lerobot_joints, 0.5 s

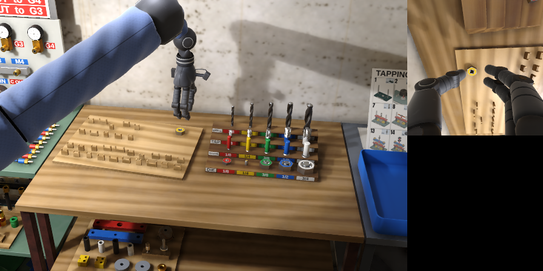R joints 6 112 -40 69 -66 31 -54, 370 -1086 116, -1 -1 -100, -52 85 0, 39, tips 0 -31 176, 15 30 178, -15 30 179. Torso joints 663. Base. Camera -827 -118 967, 64 -56 -53, -66 -76 1
{"j1.pos": 5.8, "j2.pos": 111.8, "j3.pos": -39.7, "j4.pos": 68.9, "j5.pos": -65.8, "j6.pos": 31.2, "j7.pos": -54.2, "grip.pos": 25, "thumb_x.pos": 0.0, "thumb_y.pos": -31.1, "thumb_z.pos": 176.1, "index_x.pos": 15.2, "index_y.pos": 29.8, "index_z.pos": 177.8, "middle_x.pos": -15.2, "middle_y.pos": 30.1, "middle_z.pos": 178.5, "t1.pos": 662.5, "forward.pos": 0.0, "left.pos": 0.0, "turn_left.pos": 0.0}

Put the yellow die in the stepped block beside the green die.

{"j1.pos": 1.4, "j2.pos": 108.6, "j3.pos": -34.9, "j4.pos": 68.0, "j5.pos": -64.7, "j6.pos": 28.7, "j7.pos": -56.9, "grip.pos": 25, "thumb_x.pos": 0.0, "thumb_y.pos": -31.4, "thumb_z.pos": 176.2, "index_x.pos": 15.2, "index_y.pos": 29.6, "index_z.pos": 178.5, "middle_x.pos": -15.2, "middle_y.pos": 30.0, "middle_z.pos": 178.6, "t1.pos": 661.6, "forward.pos": 0.0, "left.pos": 0.0, "turn_left.pos": 0.0}
